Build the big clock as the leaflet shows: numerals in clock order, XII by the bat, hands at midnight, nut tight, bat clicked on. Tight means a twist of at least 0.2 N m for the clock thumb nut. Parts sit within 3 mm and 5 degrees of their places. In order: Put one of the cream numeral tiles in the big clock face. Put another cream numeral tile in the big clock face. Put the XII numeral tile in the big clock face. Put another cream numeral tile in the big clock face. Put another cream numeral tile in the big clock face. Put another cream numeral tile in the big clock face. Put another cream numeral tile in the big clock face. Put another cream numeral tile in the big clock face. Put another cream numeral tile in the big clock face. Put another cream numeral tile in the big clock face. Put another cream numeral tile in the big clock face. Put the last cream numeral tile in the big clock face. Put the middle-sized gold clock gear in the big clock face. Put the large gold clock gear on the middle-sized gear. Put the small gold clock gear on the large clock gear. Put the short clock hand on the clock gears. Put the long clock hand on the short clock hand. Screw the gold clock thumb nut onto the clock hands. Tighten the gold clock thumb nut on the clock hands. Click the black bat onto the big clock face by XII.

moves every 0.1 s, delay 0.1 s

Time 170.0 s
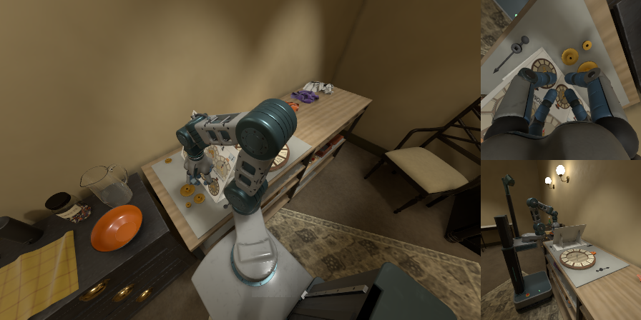C548 R455650355496600503427495568028t500476658i523500657m500523657r477500657e512550316 E459548

R481545491498500497500e461503527
R487535494
R491526496499500500500
R497515498
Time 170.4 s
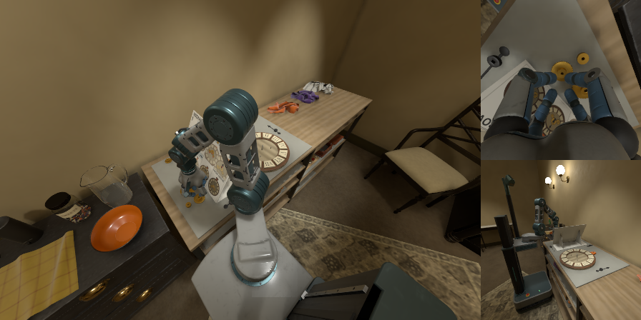C548 R448667352500600500426500568028t500476658i523500657m500523657r477500657e494551328 E459548

R499506500
hold
hold
R501515500500503500500
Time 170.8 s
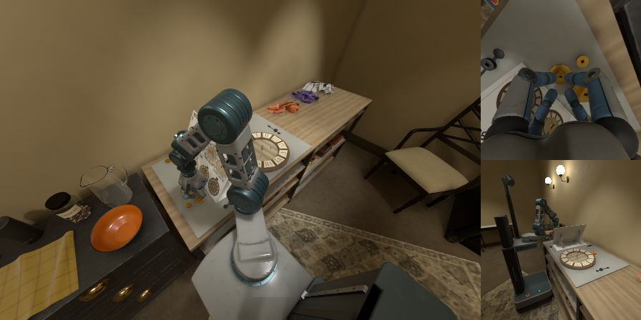C548 R447669352500600500427500568028t500476658i523500657m500523657r477500657e491552330 E459548

R501528499500505500500e486507510
R500528499500504500500e486508510
R500519500t500506500i496500500m500495500r504500500
R500509500
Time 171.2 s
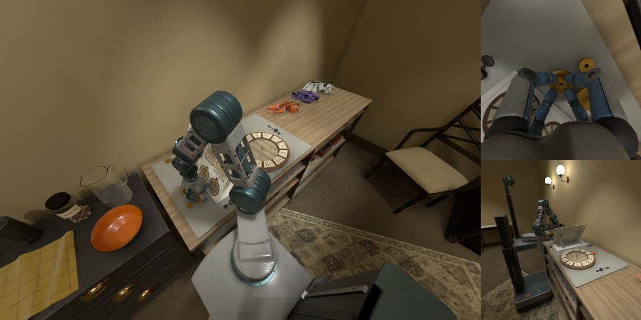C548 R447678351500600500430500571028t500477658i523500657m500523657r477500657e485554333 E459548

R500504500t500505500i495500500m500495500r504500500
Rt500500499i495500500m500501500r505500500
Rt500503498i497500498m500496498r503500498
Rt500506497i493500496m500491496r507500496
Rt500509496i489500494m500486494r512500494
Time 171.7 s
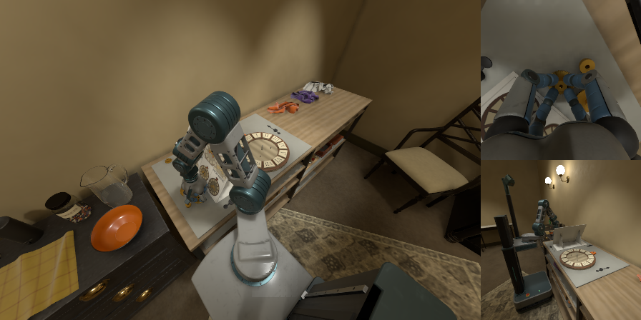C548 R447678352500600500430500572021t500481657i519500658m500521658r480500658e484555334 E459548

Rm500488495r511500495
Rt500508497
R500503500
R500502500
hold
R500500500
R500495500
R501487501
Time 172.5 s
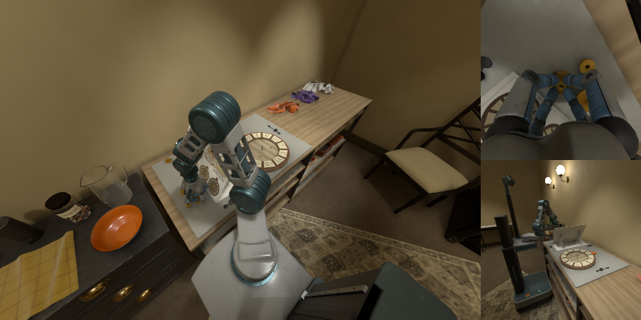C548 R447678351500600500430500571019t500482657i519500657m500520657r481500657e484555333 E459548

R504477504
R509469508
R515460513
R521453517
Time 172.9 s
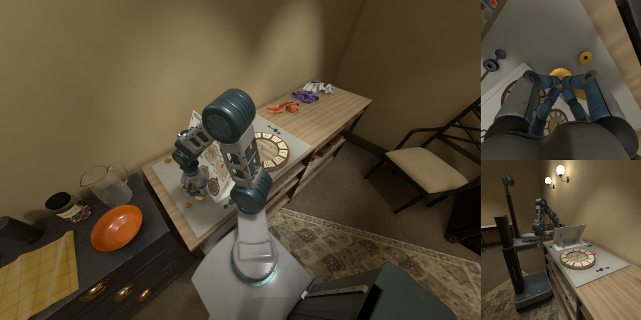C548 R450667354499600500430499571007t500487655i512500654m500513655r487500654e493552330 E459548

R524449519t500503499i496500498m500495497r504500498
R524448520501500500500t500496503i504500504m500504503r496500504
R524448521502500501500t500497502i504500503m500503502r496500503
R525447520502500502500t500501499i498500499m500497499r502500499
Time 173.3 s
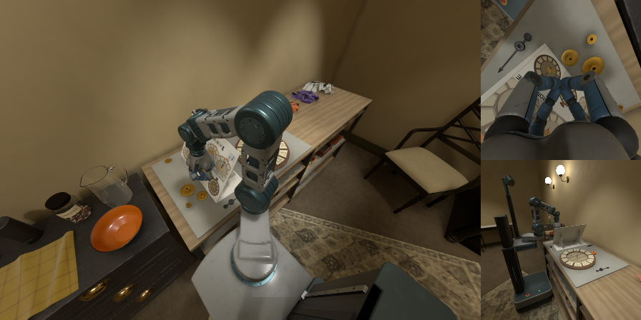C548 R459645361498600501430498571008t500486656i513500655m500513655r486500655e511550323 E459548

R525447520503500502500t500500501i501500501m500502501r499500501
R523451519504500502500t500502499i497500499m500497499r503500499
R513471511t500504498i493500497m500494497r507500497
Rt500498501i502500502m500503502r498500502
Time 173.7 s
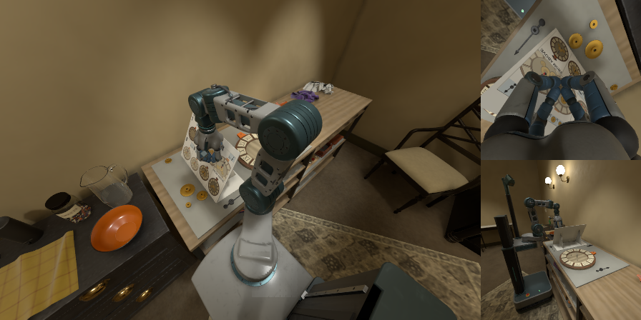C548 R468626369494600505430492571008t500487656i513500656m500513655r486500656e523550315 E459548

hold
Rt500491502i509500502m500509502r491500502
R497508497500496500500t500491501i510500501m500509501r490500501
R492518494500492499500
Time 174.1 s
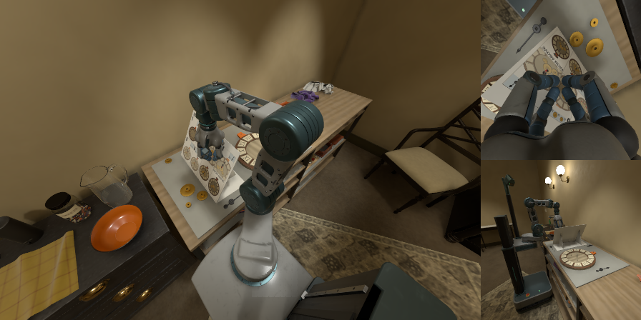C548 R469623369495600506430492571017t500482657i517500657m500518657r482500657e523550315 E459548

R487529490499487498500r496500500
R484537488499484498500m500502500
R481544487499482498500
R479549485499480498500
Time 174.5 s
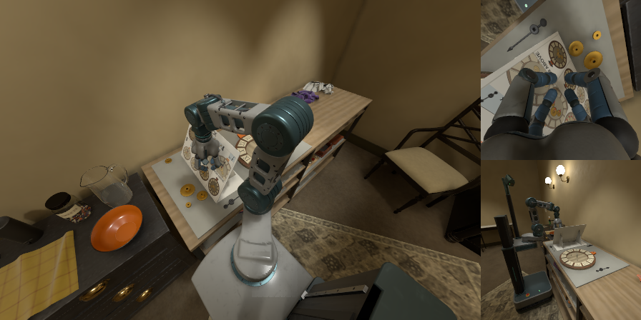C548 R464636365496600504417495556027t500477658i523500658m500523657r477500657e520550318 E459548

R478551484499479498500
R479550484499479498500
R482546486499481499500
R484540488499484499500
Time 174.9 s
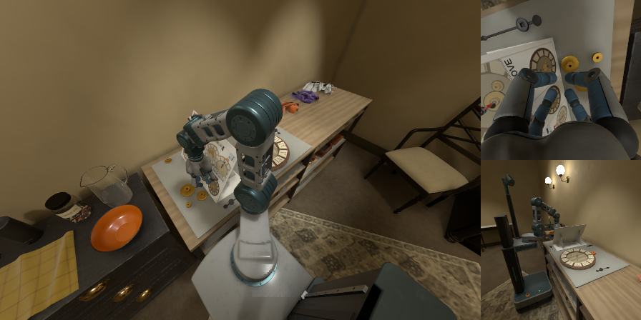C548 R455657359499600501404499529028t500477658i524500658m500523657r477500657e506550326 E459548

R488532491499488500500
R493524495500493500500
R497514498500497500500
hold
